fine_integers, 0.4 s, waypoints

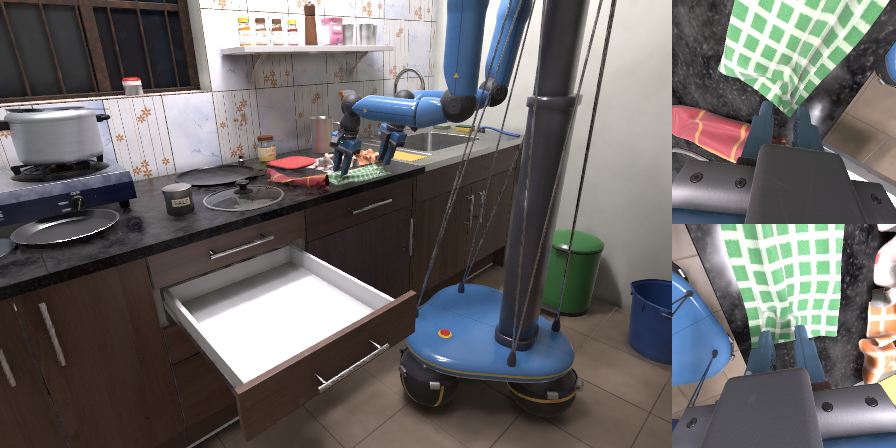R 406 54 853, 35 -1 -94, 92 -21 34, 23. L 454 252 852, 30 -6 -95, -95 -2 -30, 24. Base. Camera -372 1287 1182, 59 -72 -37, -78 -63 -4
40574,5399,85259,22449,18074,3917,2319,45444,25198,85169,-20988,20671,-3863,2400,0,0,0

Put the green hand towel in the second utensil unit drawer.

40294,5080,87538,22443,18051,3878,2319,45180,25516,87503,-20997,20682,-3841,2400,0,-1,2
